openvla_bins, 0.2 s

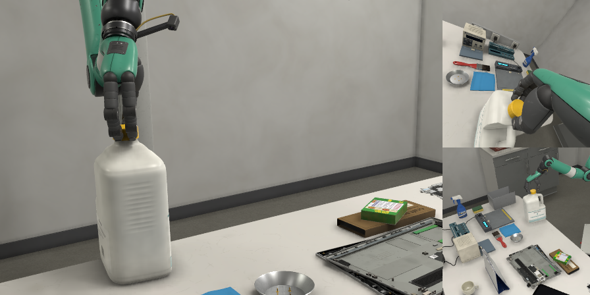R -170 -36 1035, 4 98 22, -7 22 -97, 37, tips 12 27 152, 34 82 154, 9 87 154. Camera 461, -4 -97 -23

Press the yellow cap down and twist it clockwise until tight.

128 128 128 128 129 128 46 128 128 128 128 128 128 128 128 128
